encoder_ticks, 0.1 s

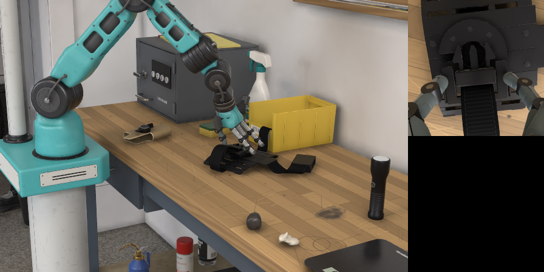R joints 43 35 108 -19 25 38, 449 -271 60, 32 10 -94, 32 -95 1, 60, tips 0 -39 121, 19 85 110, 0 36 123, -19 84 111. Camera -537 -1848 667, 47 83 -30, 87 -49 1
2533,2448,3281,1835,2334,2482,60,0,-39,121,19,85,110,0,36,123,-19,84,111

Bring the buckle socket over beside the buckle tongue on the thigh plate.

2533,2447,3281,1835,2335,2483,59,0,-38,121,19,86,108,0,36,123,-19,87,108
